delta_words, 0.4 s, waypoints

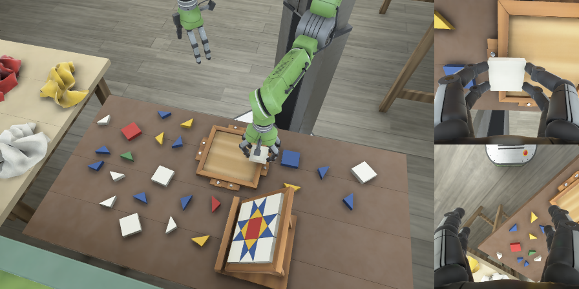R -112 675 842, 0 100 0, 49 0 -87, 126, tips 18 -74 147, 18 74 147, -18 74 147, -18 -74 147. L 102 854 514, 1 100 -1, -96 1 27, 52, tips 18 34 146, 18 -34 146, -18 -34 146, -18 34 146. Base. Camera 914, -4 84 54, 100 4 0

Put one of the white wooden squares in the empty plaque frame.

R right 0 tipaway 0 L left 85 away 63 tipleft 1 close 15t500489498i500517496m500517496r500484497
